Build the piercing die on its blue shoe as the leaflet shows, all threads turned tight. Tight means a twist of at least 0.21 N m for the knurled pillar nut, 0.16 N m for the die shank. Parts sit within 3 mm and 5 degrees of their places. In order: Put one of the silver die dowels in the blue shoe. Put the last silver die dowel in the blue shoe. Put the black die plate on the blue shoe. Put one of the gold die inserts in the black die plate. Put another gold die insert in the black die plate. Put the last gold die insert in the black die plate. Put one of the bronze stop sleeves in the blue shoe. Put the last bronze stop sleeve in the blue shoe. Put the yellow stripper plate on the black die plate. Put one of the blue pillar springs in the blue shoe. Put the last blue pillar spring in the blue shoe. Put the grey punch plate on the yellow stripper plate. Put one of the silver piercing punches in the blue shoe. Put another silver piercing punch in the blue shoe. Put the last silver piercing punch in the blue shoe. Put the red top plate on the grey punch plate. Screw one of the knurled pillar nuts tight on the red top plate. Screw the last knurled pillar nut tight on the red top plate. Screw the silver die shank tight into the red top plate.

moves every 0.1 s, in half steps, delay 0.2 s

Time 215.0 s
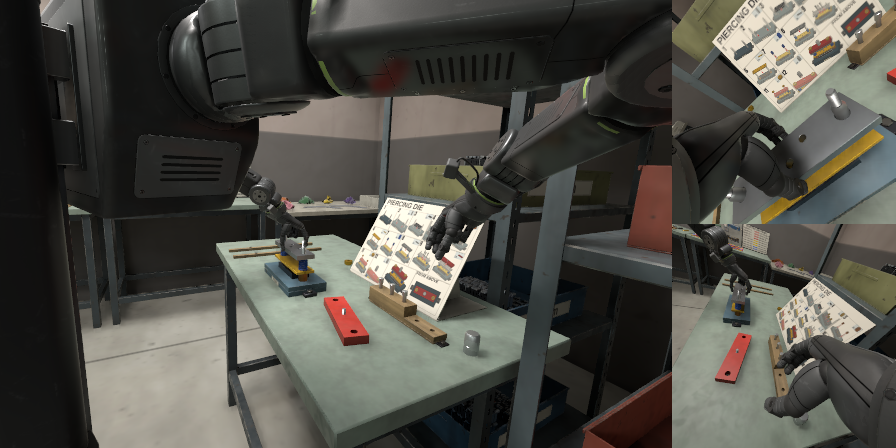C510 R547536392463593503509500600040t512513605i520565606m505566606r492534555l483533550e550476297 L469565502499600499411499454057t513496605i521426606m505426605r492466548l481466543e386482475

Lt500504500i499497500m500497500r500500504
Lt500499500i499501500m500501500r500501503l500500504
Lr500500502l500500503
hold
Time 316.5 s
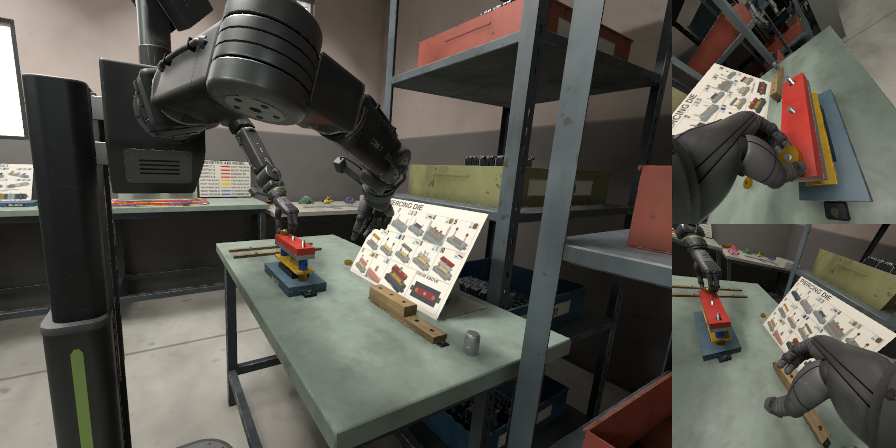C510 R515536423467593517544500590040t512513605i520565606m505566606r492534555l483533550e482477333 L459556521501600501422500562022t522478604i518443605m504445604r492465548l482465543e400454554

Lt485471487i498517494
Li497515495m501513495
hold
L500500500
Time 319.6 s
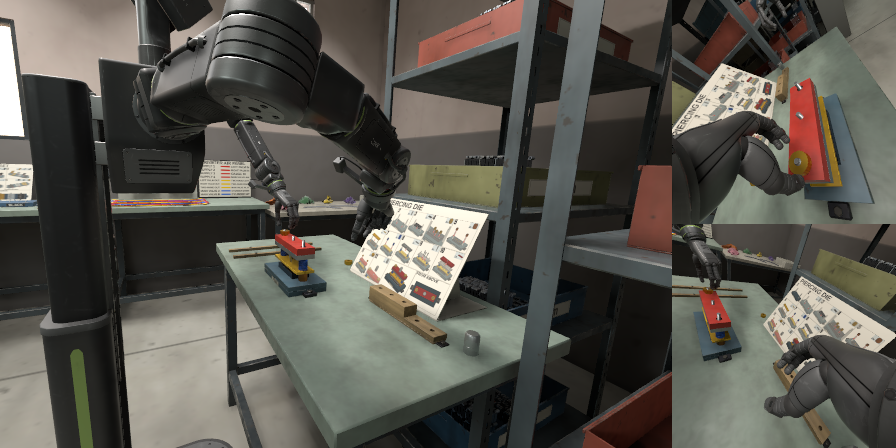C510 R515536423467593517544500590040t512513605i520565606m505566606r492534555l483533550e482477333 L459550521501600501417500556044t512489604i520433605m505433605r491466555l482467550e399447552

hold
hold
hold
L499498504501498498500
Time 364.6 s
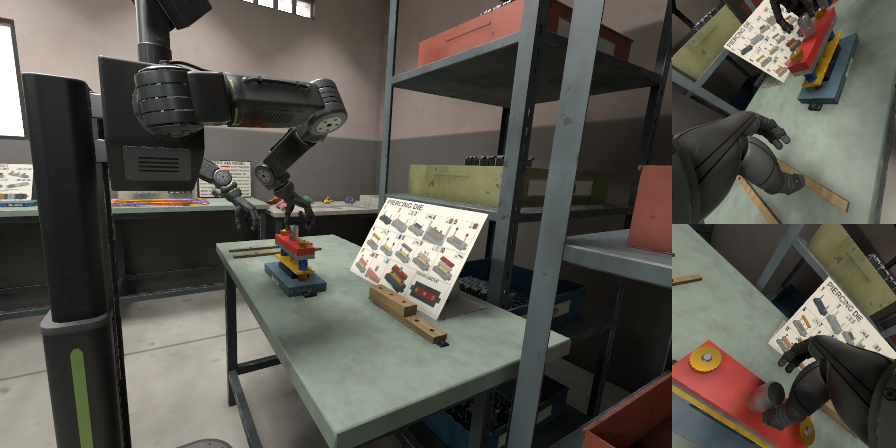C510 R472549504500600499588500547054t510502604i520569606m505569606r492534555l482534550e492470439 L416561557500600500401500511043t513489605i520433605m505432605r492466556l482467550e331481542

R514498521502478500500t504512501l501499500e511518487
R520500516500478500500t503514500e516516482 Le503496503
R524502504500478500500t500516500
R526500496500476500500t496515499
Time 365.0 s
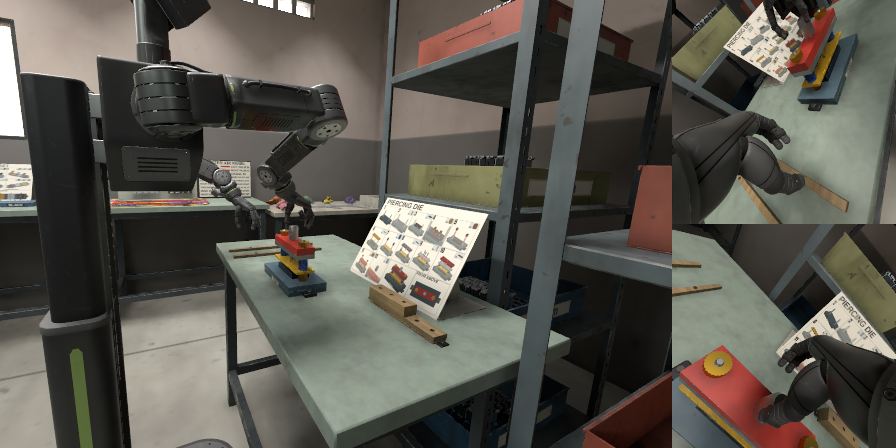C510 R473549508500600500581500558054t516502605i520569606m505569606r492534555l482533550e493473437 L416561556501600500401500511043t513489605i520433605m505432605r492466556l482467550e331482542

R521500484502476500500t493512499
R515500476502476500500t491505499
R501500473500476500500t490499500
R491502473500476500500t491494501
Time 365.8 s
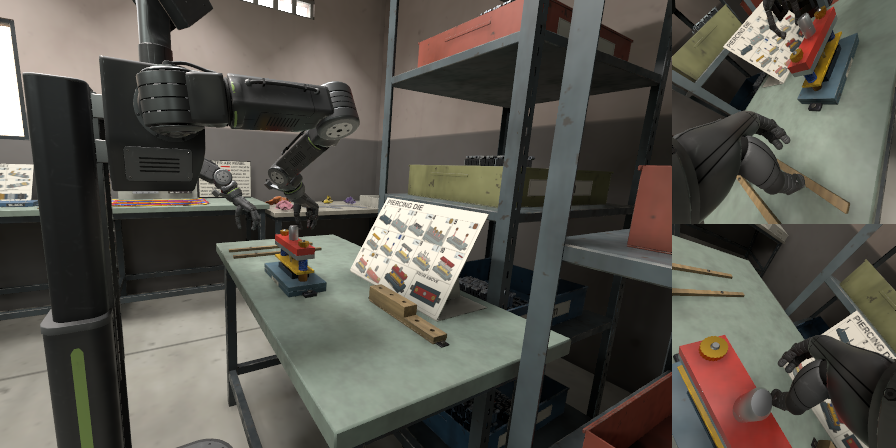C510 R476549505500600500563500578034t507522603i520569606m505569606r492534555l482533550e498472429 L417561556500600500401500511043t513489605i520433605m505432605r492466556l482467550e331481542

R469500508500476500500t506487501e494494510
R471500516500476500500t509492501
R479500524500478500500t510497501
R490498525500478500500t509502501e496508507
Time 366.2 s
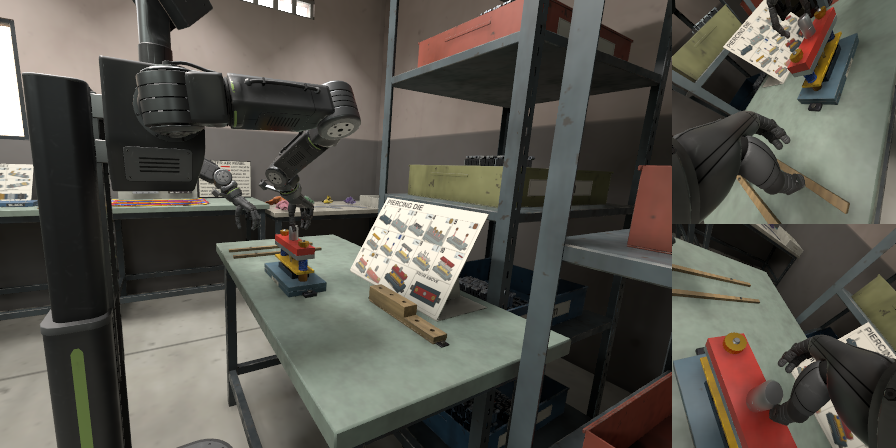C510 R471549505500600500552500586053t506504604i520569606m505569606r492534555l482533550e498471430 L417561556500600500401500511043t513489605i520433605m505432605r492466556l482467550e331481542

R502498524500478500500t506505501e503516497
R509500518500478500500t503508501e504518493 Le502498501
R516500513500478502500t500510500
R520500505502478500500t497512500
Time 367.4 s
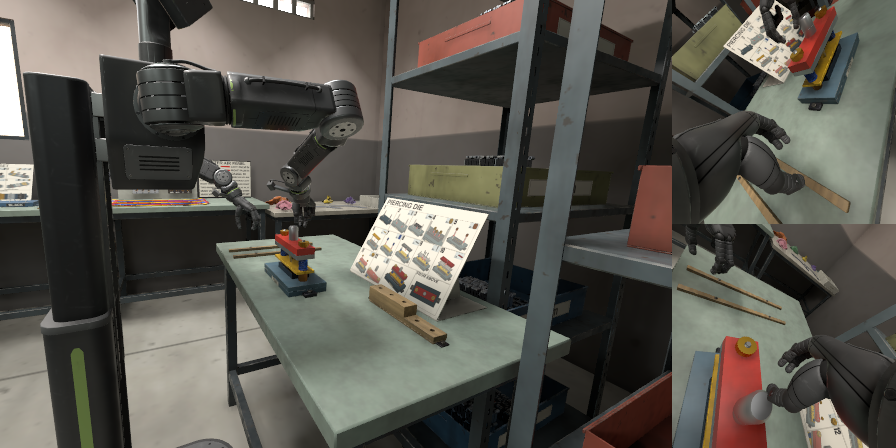C510 R473549508500600500515500599029t513527602i520569606m505569606r492534555l482533550e501473423 L417561557500600500401500511043t513489605i520433605m505432605r492466556l482467550e331481542

R474502486500484500500t499480501
R484500492t503486500
Rt507495501
Rt509502501
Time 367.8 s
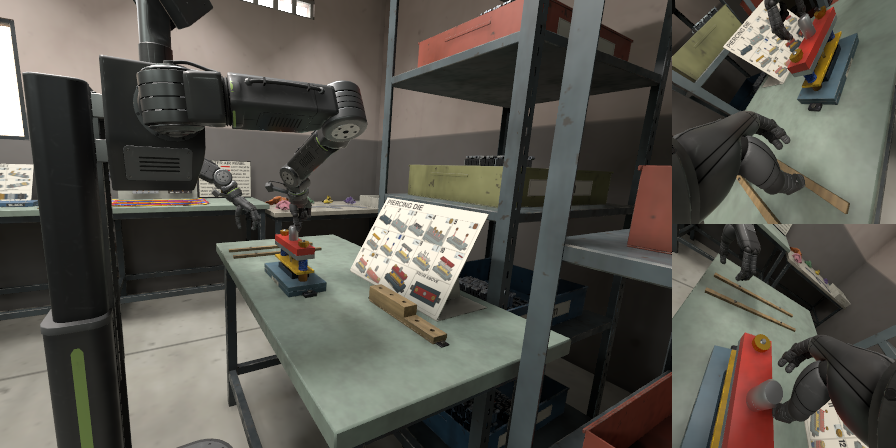C510 R469550505500600499503500600051t502506603i520569606m505569606r492534555l482533550e502473423 L417561556500600500401500511043t513489605i520433605m505432605r492466556l482467550e331481542

Rt508507501
Rt506508501
Rt505508500
R496498499t504509500
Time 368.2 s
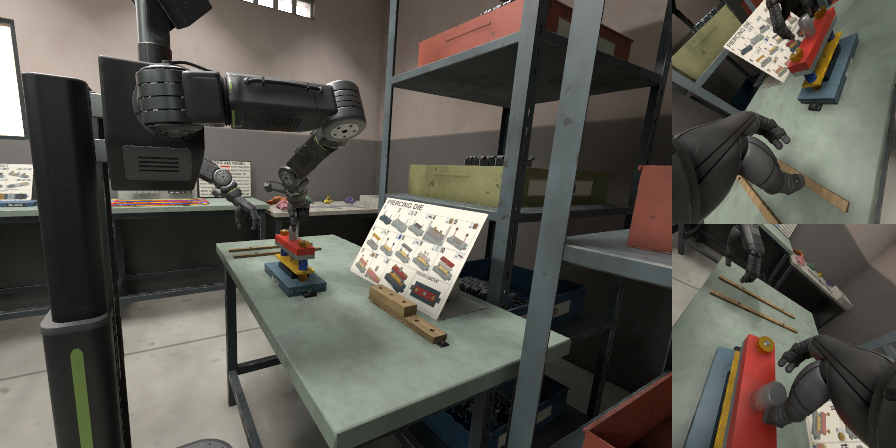C510 R469550505500600499502501600052t510504604i520569606m505569606r492534555l482533550e502473423 L417561556500600500401500511043t513489605i520433605m505432605r492466556l482467550e331481542

R488498503502500501500t504509500
R482496509t504510500
R479496516t505511500
R483498523t505513500
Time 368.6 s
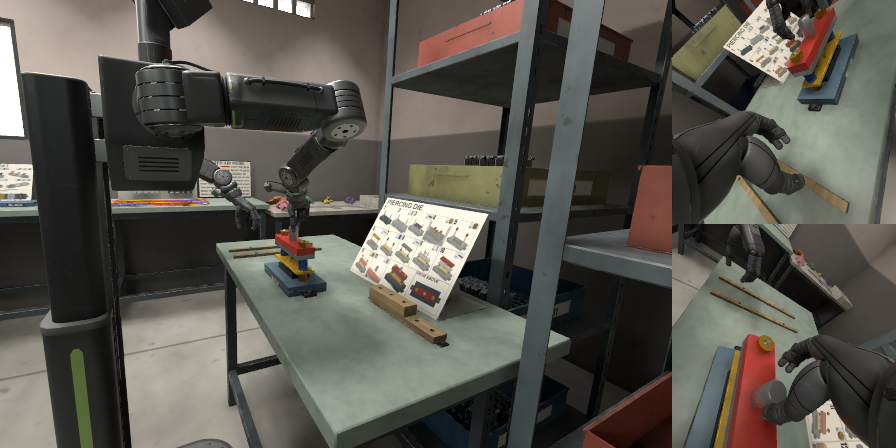C510 R468550505500600500502500600052t511505604i520569606m505569606r492534555l482533550e501474423 L417561556500600500401500511043t513489605i520433605m505432605r492466556l482467550e331481542

R492498527t503515500
R502498526t500516499
R516500521t496513499
R524500513t494508499
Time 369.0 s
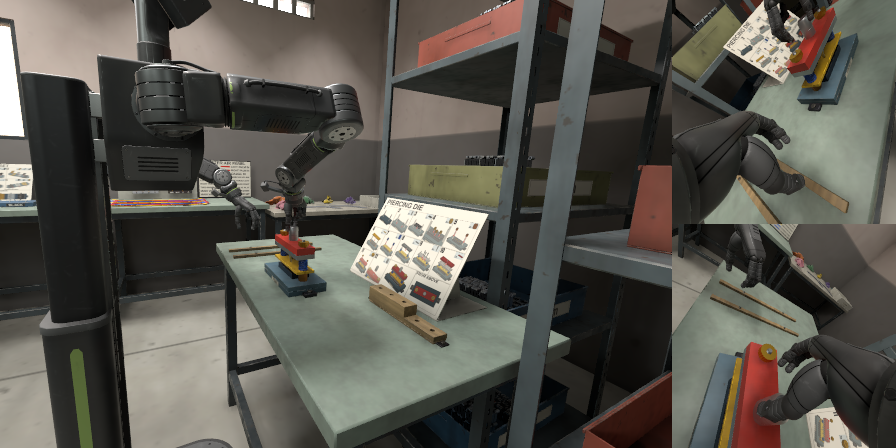C510 R465550509499600500502500600047t519510605i520569606m505569606r492534555l482533550e500474426 L416561556500600500401500511043t513489605i520433605m505432605r492466556l482467550e331481542

R527500500t494502500
R524500490t494497500
R520500481t495494501
R515500476t495490501
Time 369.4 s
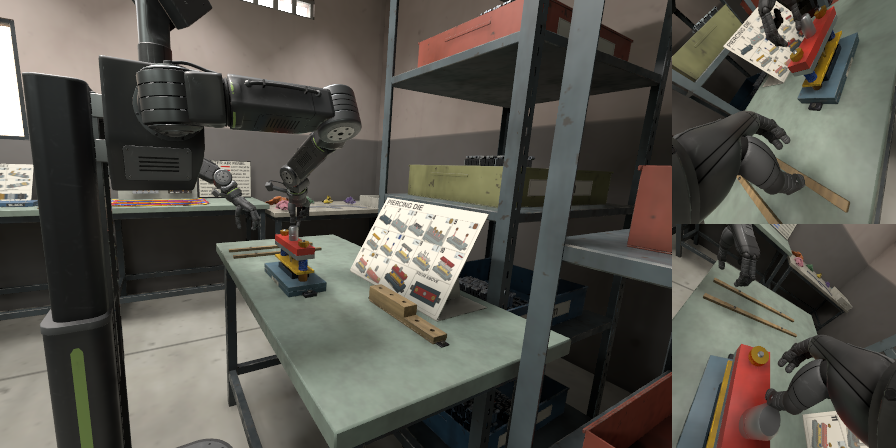C510 R469550512499600500502500600034t516522603i520569606m505569606r492534555l482533550e500474426 L417561557500600500401500511043t513489605i520433605m505432605r492466556l482467550e331481542

R505500470t496486501e507496486
R496502468t498483501e507500486
R484502471t500480501e505502488
R474502478t504480501e500506500
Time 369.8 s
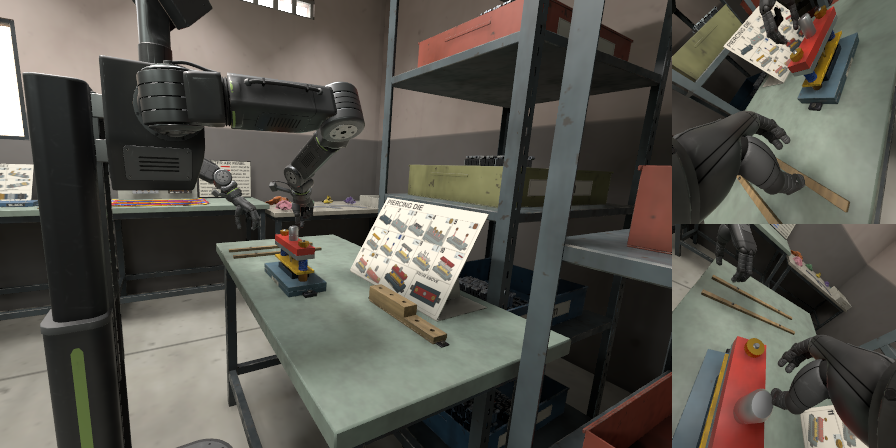C510 R472550509500600500502500600033t508523603i520569606m505569606r492534555l482533550e501473423 L417561557500600500401500511043t513489605i520433605m505432605r492466556l482467550e331481542

R468498489t507485501
R467498502t508493501
R476500512t506499501
R484500520t502506500
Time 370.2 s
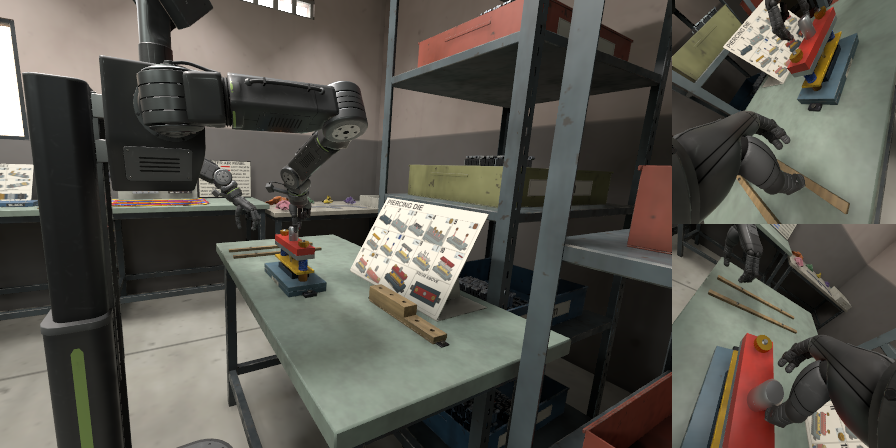C510 R468550506500600500502500600055t510501604i520569606m505569606r492534555l482533550e501474423 L416561556500600500401500511043t513489605i520433605m505432605r492466556l482467550e331481542

R495500522t500509500
R503498522t498512500
R515498519t497514500
R524500515t494515500
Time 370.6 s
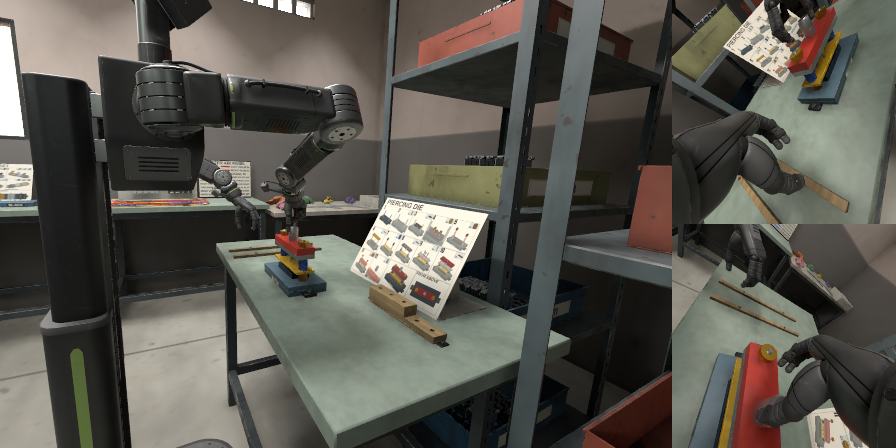C510 R466550509499600500502500600056t517500604i520569606m505569606r492534555l482533550e500474426 L416561556500600500401500511043t513489605i520433605m505432605r492466556l482467550e331481542

R531500507t492514500
R533502494t490510500
R529502483t488503500
R520502472t488497500
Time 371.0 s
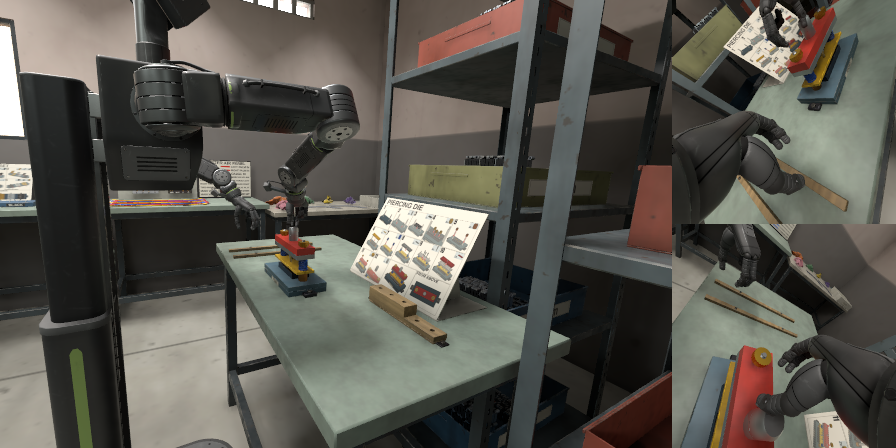C510 R468550512499600500503500600039t520517604i520569606m505569606r492534555l482533550e500474427 L416561557501600500401500511043t513489605i520433605m505432605r492466556l482467550e331481542

R506502468t489491500
R496500466t493487500
R484500471t497485501
R476500479t501485501
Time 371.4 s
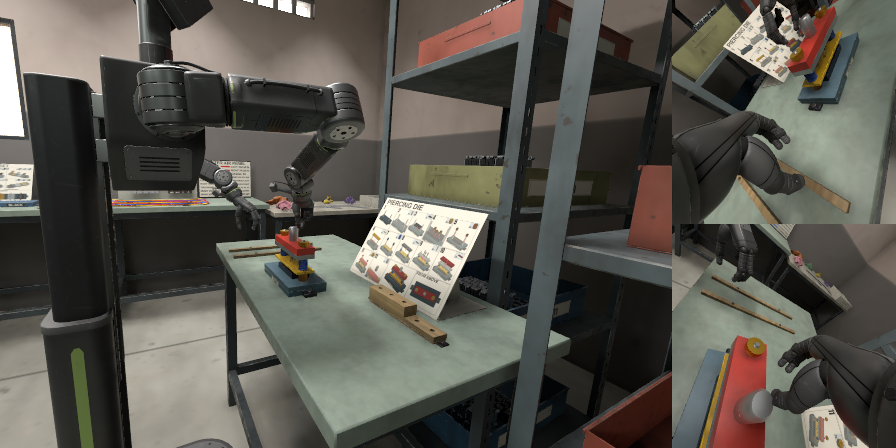C510 R472550508499600500502500600033t506523603i520569606m505569606r492534555l482533550e502474423 L417561557500600500401500511043t513489605i520433605m505432605r492466556l482467550e331481542

R471500491t506488501e496504509
R471498499e495500512
R478486503t510498501e493488514
R487472499t512502501
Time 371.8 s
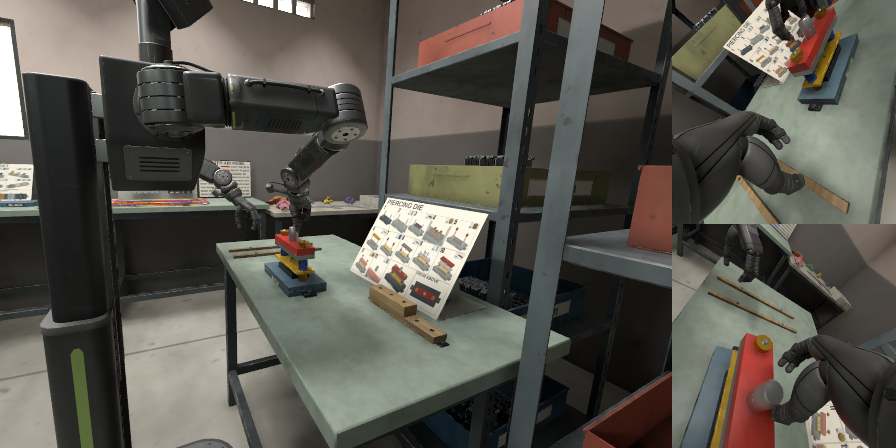C510 R469550506500600500502500600051t503505603i520569606m505569606r492534555l482533550e502474423 L417561556500600500401500511043t513489605i520433605m505432605r492466556l482467550e331481542

R501470481t512505501
R511480462t508507501
R514510464t501505500
R508530475t497504500
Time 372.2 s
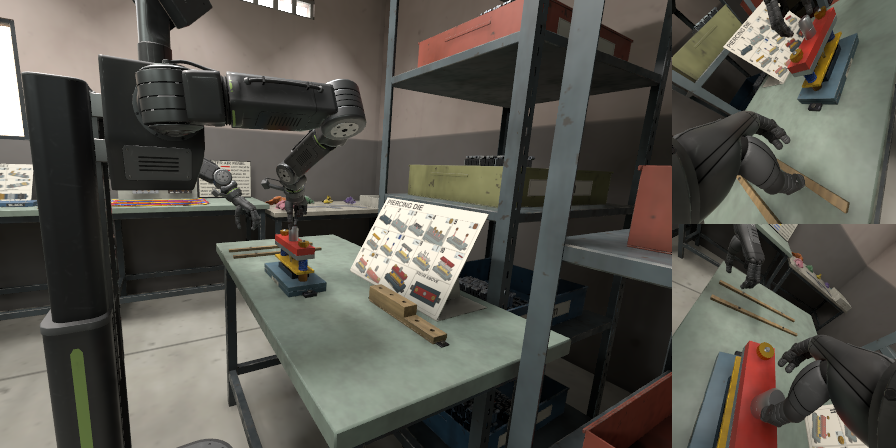C510 R467547505499600500502500600051t515505604i520569606m505569606r492534555l482533550e502471421 L416561557500600500401500511043t513489605i520433605m505432605r492466556l482467550e331481542

R503532489
R500518498
hold
R498500499
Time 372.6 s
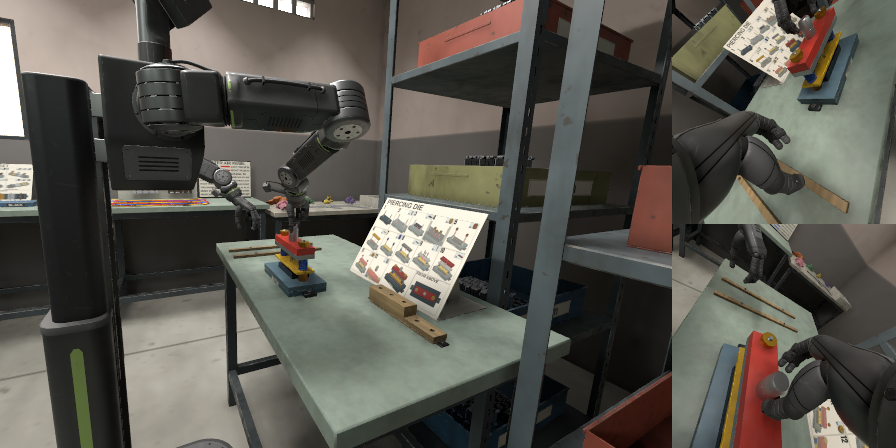C510 R469551501499600500502500600046t513510604i520569606m505569606r492534555l482533550e503475419 L417561556500600500401500511043t513489605i520433605m505432605r492466556l482467550e331481542

hold
hold
hold
hold
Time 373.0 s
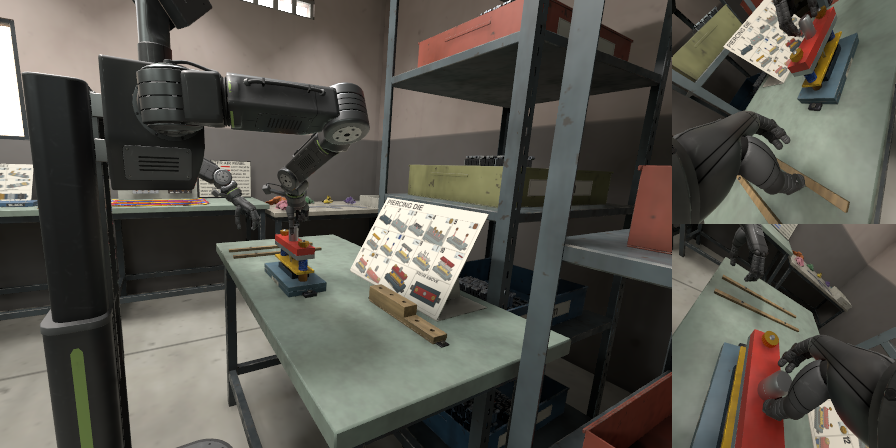C510 R468551501499600500502500600046t513510604i520569606m505569606r492534555l482533550e503475419 L416561556500600500401500511043t513489605i520433605m505432605r492466556l482467550e331481542

R501498498
hold
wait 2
Rt500503500i500497499m500497499
R497498497500496498500i499498499m500498499
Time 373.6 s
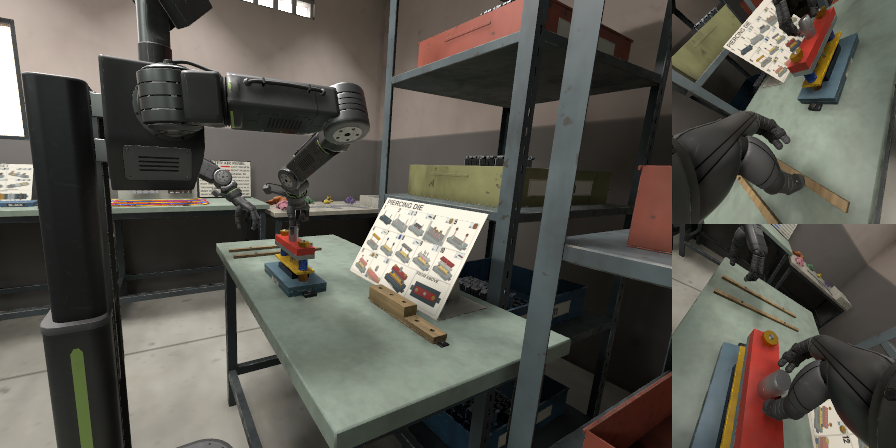C510 R469551501499600500502500600046t513510604i520569606m505569606r492534555l482533550e503475419 L416561556500600500401500511043t513489605i520433605m505432605r492466556l482467550e331481542

R497498497500468498500t500508500i499496500m500496499r500500498l500500499e497482505
R497500495500436498500t499500500i500500501m501500500r500499500l500500501e496474507
R499498496500418500500t500504500i500497500m500498500l500501500e496476507
R502496501502416500500t500498500i500499500r500500501l500500501e502518493
R502496501504420501500e505568488
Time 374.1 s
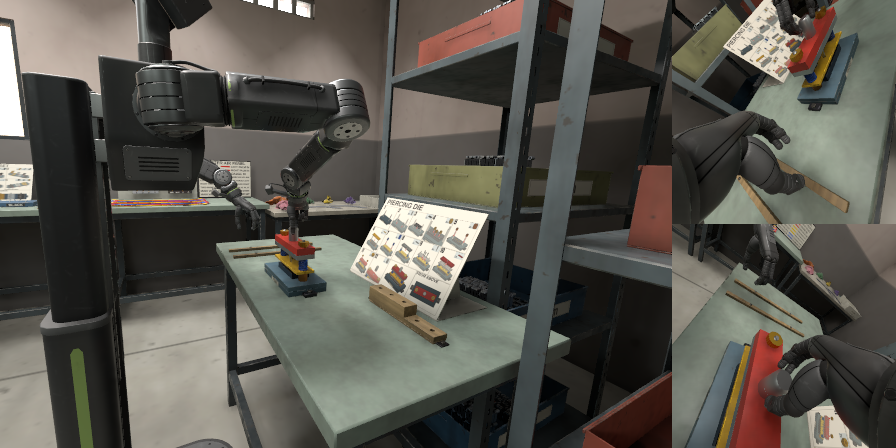C510 R468551501501600499480501598039t513515604i520566606m505566605r492534555l482533550e503472419 L416561556500600500401500511043t513489605i520433605m505432605r492466556l482467550e331481542

R500498500502410501500i500501500
R499498496500398502500
R497498495500388502500
R495496497503388503500
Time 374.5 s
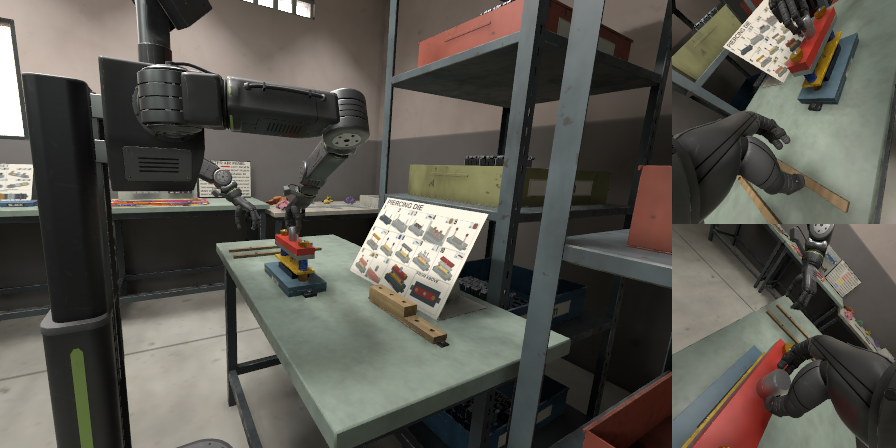C510 R469551501501600499435501576039t513513604i520565605m505565605r492534555l482533550e503484418 L417561556500600500401500511043t513489605i520433605m505432605r492466556l482467550e331481542

R495496497503414503500
hold
hold
hold
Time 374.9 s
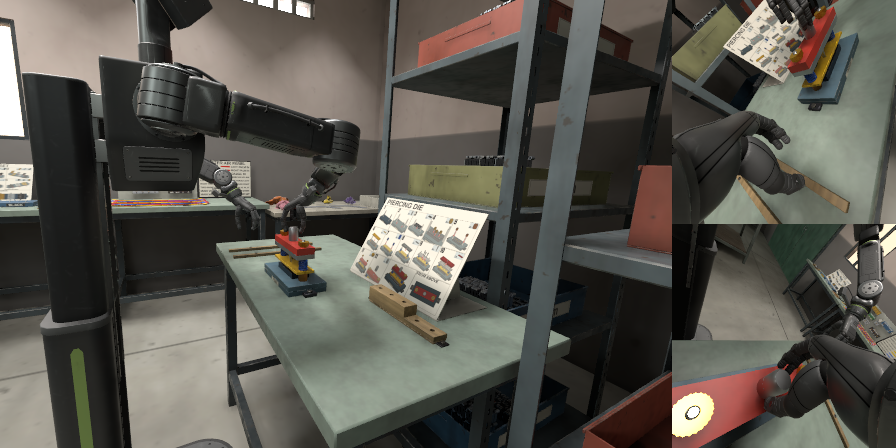C510 R469551501499600501404499528039t513513604i520565605m505565605r492534555l482533550e499492426 L416561557500600500401500511043t513489605i520433605m505432605r492466556l482467550e331481542

hold
hold
Rt500505500i500496500m500496500
Ri500495500
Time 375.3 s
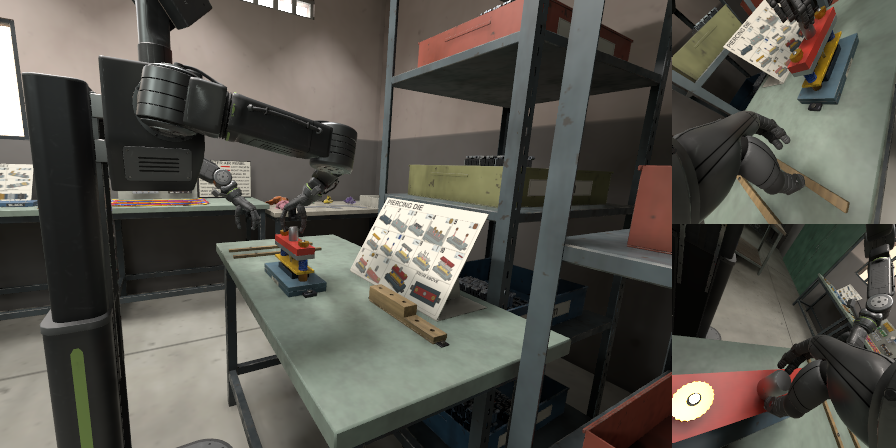C510 R469551501499600501403499524039t513513604i520565605m505565605r492534555l482533550e498492426 L416561556500600500401500511043t513489605i520433605m505432605r492466556l482467550e331481542

Rt500505500i500495500m500496500
R499498496500498500500t500504500i500495500m500496500
Rt500504500i500495500m500496500
Rt500504500i500495500m500496500
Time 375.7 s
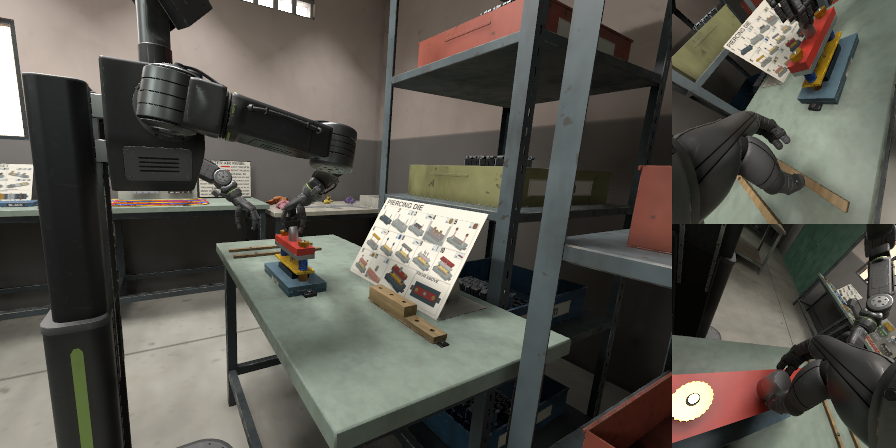C510 R469551501499600501403499524030t513518604i520560605m505561605r492534555l482533550e498492426 L416561557500600500401500511043t513489605i520433605m505432605r492466556l482467550e331481542

Rt500499500i500499500m500496500
Rt500508498i500496499m500497499l500500499
Rt502520494i499490497m500492497r500500498l500500498
Rt503531488i498485495m500488494l501500498
R500500498500510500500i498485495m500487495r500500497l501500498
R500500498500534500500t503530488i498484494m500486494l501500498e513486478
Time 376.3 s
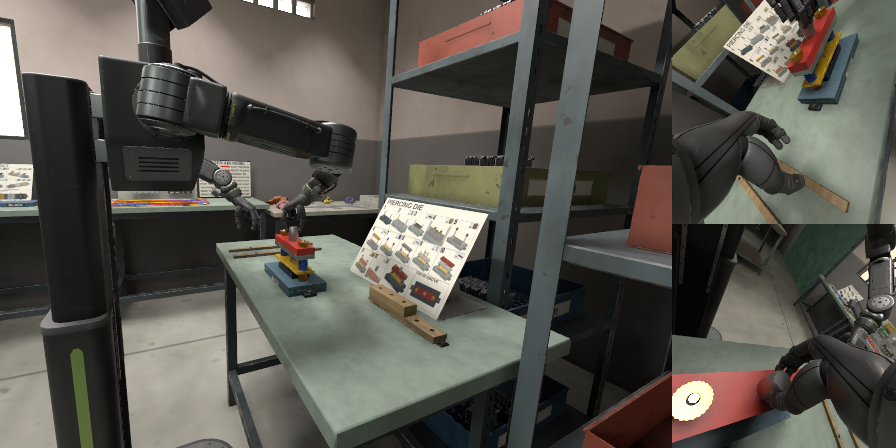C510 R469551501499600500403499523023t513521604i520557605m505557605r492534554l482533549e498492426 L416561556500600500401500511043t513489605i520433605m505432605r492466556l482467550e331481542

R499498496500556500500i498484495r500500498
R499498496500570500500r500500498l500500498
R500498498500576500500r500500498l500500498
R500498498502576500500
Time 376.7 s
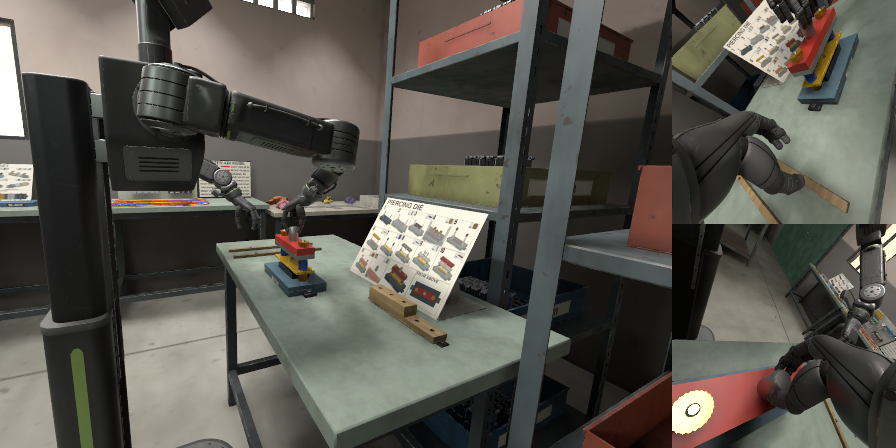C510 R469551501500600500410500543022t512522604i521556605m506557604r492534552l483533547e501489421 L416561556500600500401500511043t513489605i520433605m505432605r492466556l482467550e331481542

R500498498502578500500t507529488r500500498l500500498e513440484
R502498500502578500500
R502498500500572500500t511529488m498485494r500501498l500501498
R502498500500554502500
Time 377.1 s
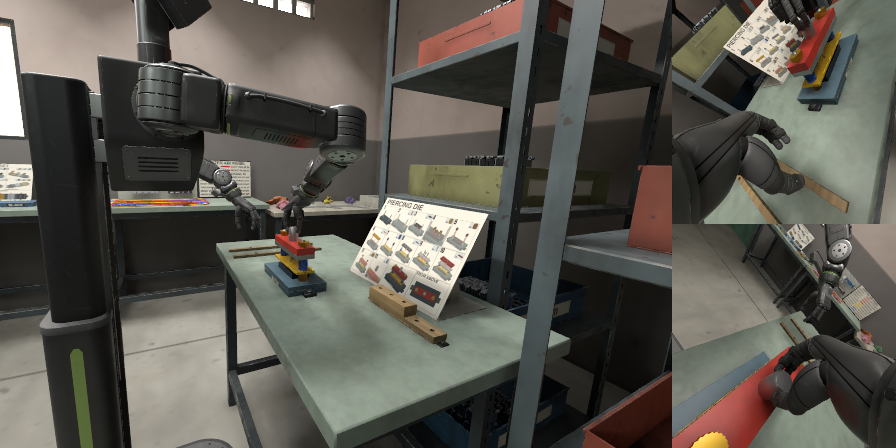C510 R468551501501600500438500579021t507522604i521555605m507558605r492534550l482533545e504480417 L416561556500600500401500511043t513489605i520433605m505432605r492466556l482467550e331481542

R501500498500488500500t514530488e500514500
hold
Rt516530487r499501499l500501500
hold
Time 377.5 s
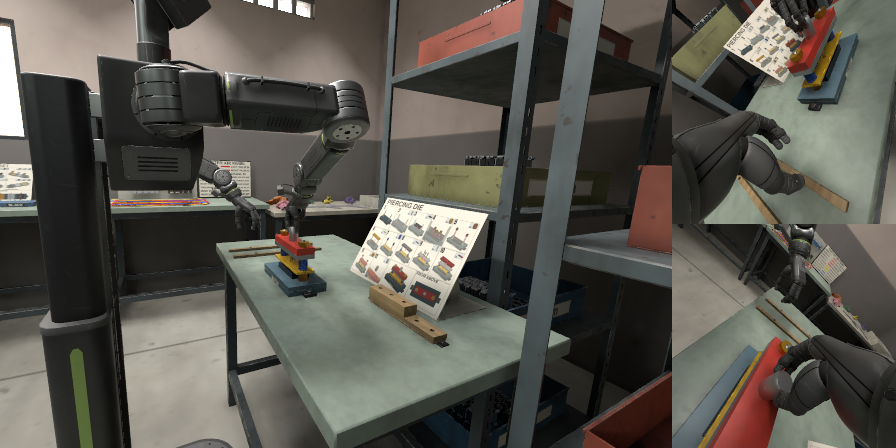C510 R468551501500600500453500588021t507522604i521554605m506557605r492534548l482534543e504477417 L416561556500600500401500511043t513489605i520433605m505432605r492466556l482467550e331481542

R500500498
Rt510522493i497489497m499489496
Rt503507499i499497499m500497499
Rt500499500i500501500m500501500
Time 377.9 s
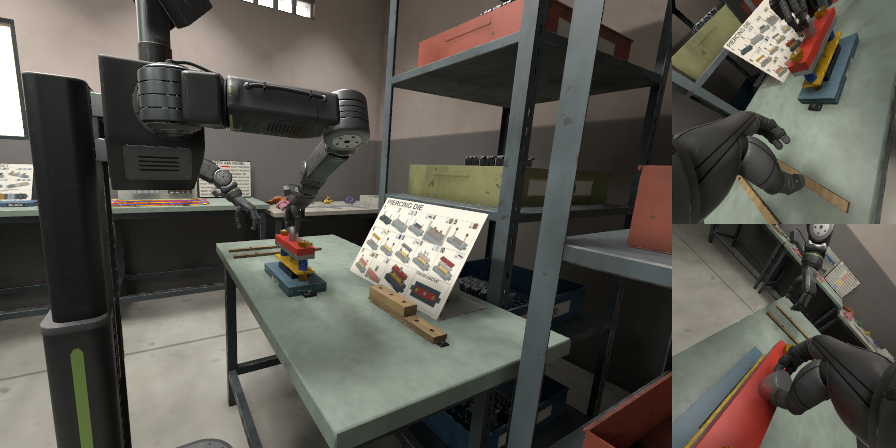C510 R468551501500600500447500585021t510522604i522555605m506557605r491535548l482535543e504478417 L416561556500600500401500511043t513489605i520433605m505432605r492466556l482467550e331481542

Rt500499500i500501500m500501500
Rt501499500i500502500m500502500
Rt501498500i500502500m500502500
Rt501494500i500507500m500506500r500500501l500500501
Rt503492500i499508500m500507500r501498503l500499503
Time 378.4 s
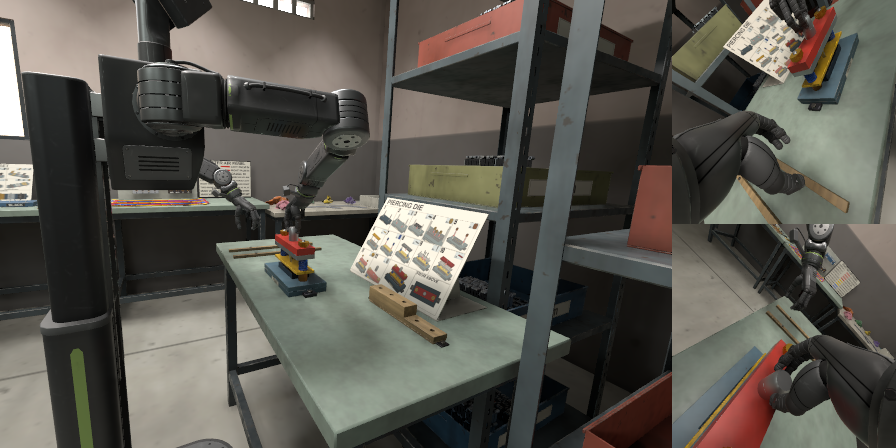C510 R469551501500600500447500585027t509519604i522558605m506560605r491535548l482535543e504478417 L417561556500600500401500511043t513489605i520433605m505432605r492466556l482467550e331481542

Rt503494500m499504500r500499505
Rt502498500i499503500r500499503l501498503
Rt501500500i499500500r500500502l501499503
Rr500500502
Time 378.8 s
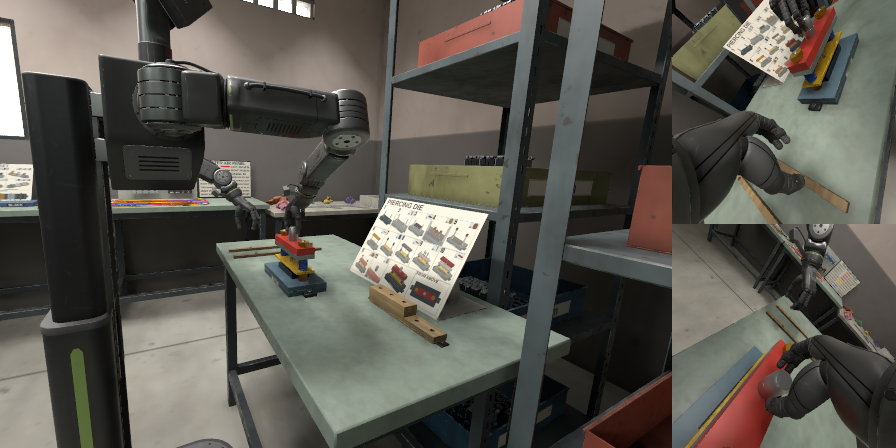C510 R468551501500600500447500585040t512513604i521565605m505566605r492534552l482533547e504478417 L416561556500600500401500511043t513489605i520433605m505432605r492466556l482467550e331481542

hold
Rr500500502l500500502
Rr500500502
R498498499
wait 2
R500498498
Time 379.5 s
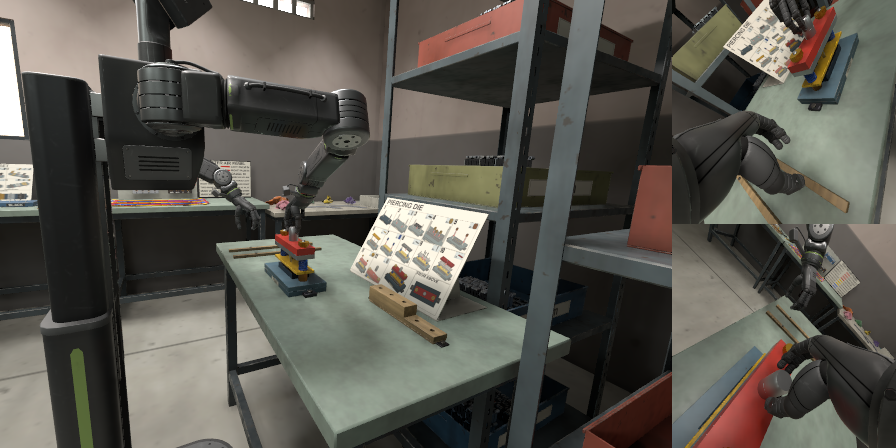C510 R468551501500600500447500585040t512513604i520565605m505565605r492534555l482533550e504478417 L416561556500600500401500511043t513489605i520433605m505432605r492466556l482467550e331481542

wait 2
Ri500499500
Rt500505500i500495500m500496500
hold
Ri500495500m500496500
Rt500504500i500495500m500496500
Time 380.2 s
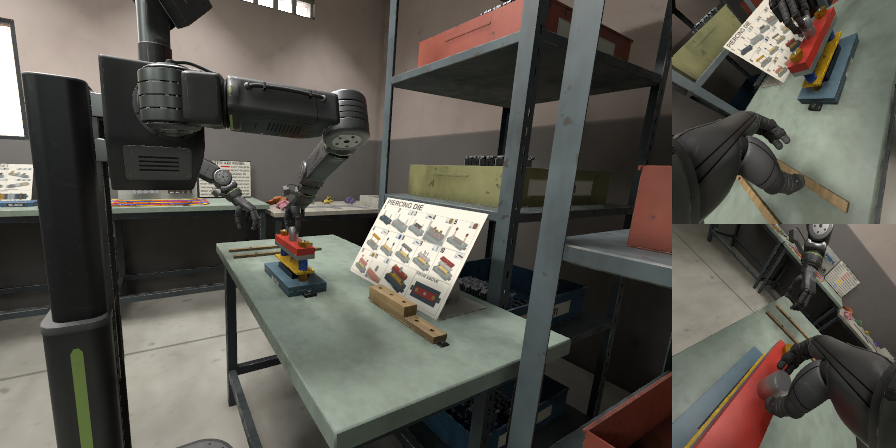C510 R468551501500600500447500585033t512516604i520561605m505563605r492534555l482533550e504478418 L416561556500600500401500511043t513489605i520433605m505432605r492466556l482467550e331481542

Rt500503500i500495500m500496500
Rt500504500i500495500m500496500
Rt500499500i500499500m500496500
Rm500496500
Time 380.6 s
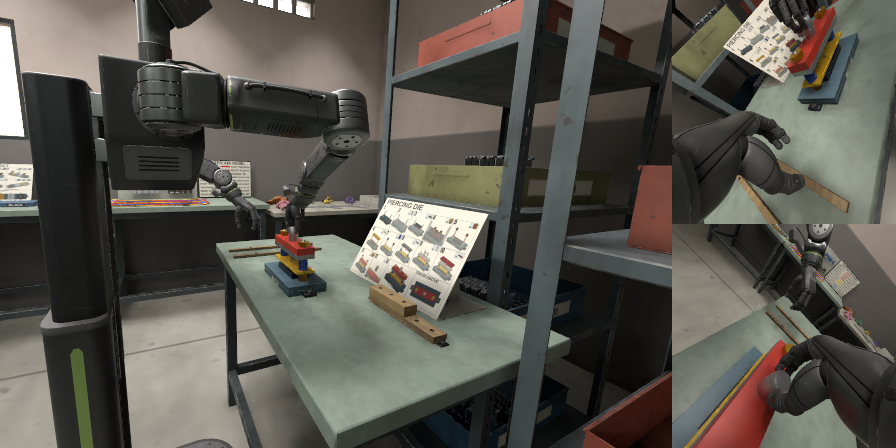C510 R468551501500600500447500585026t512519604i520557606m505558605r492534555l482533550e504478417 L416561556500600500401500511043t513489605i520433605m505432605r492466556l482467550e331481542

Rt501502500i499498499m500501500
Rt502515497i499491498m500495498r500500499l500500499
Rt503525493i498487496m500490496r500500497l501500498
Rt503527491i498485496m499488495
R500498498500514500500t503527490i498484495m499487495l501500498
R500500498500534500500t503527490r500500498l501500498
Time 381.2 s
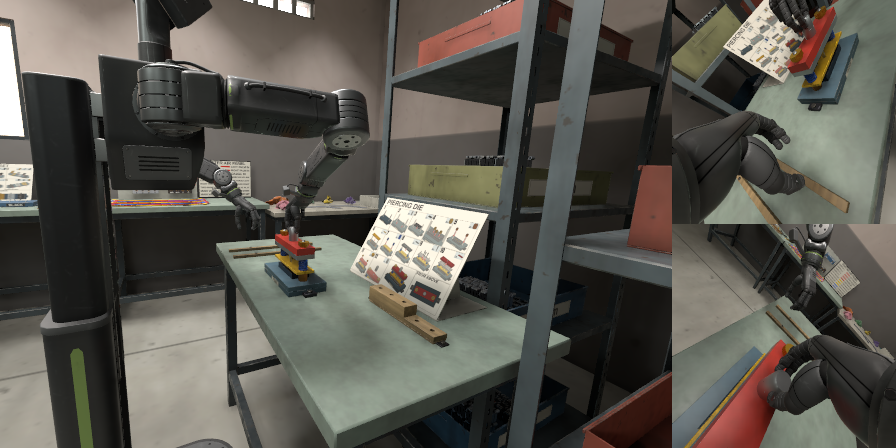C510 R468551501500600500447500585023t512520604i520555605m505556605r492534553l482533548e504478417 L417561556500600500401500511043t513489605i520433605m505432605r492466556l482467550e331481542

R499500496500550500500r500500498
R497500497500558500500t504523492i497487495m500490496r500500498l500500498
R498498499500562500500i496487496r500500498l500500498
R500498498500564500500t507521493i496489496r500500498
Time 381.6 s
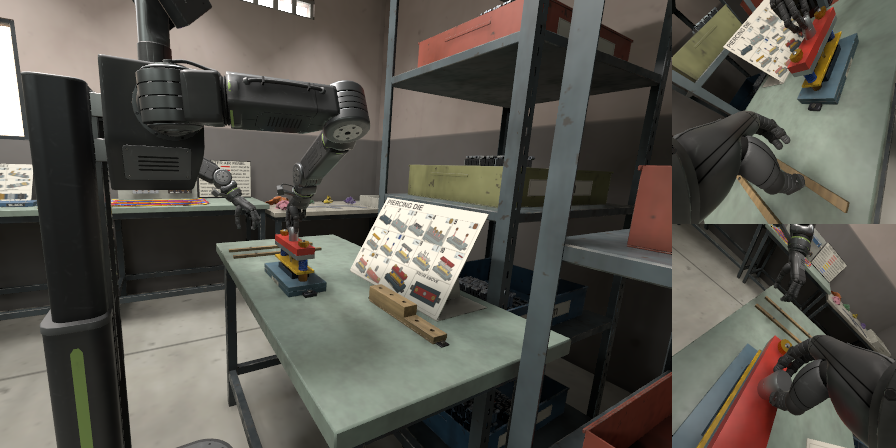C510 R468551501501600499468501595021t509521604i522554605m505556605r492534551l483533546e503474418 L416561556500600500401500511043t513489605i520433605m505432605r492466556l482467550e331481542

R502498500502566500500t511524492i497488496m500487495r500500498l500501498
R504498499502566500500t513527490i497486495m500486494r500501498
R503498497502558500500t515529488i497485494m499484493
R499498496500496500500t516530488l500501499
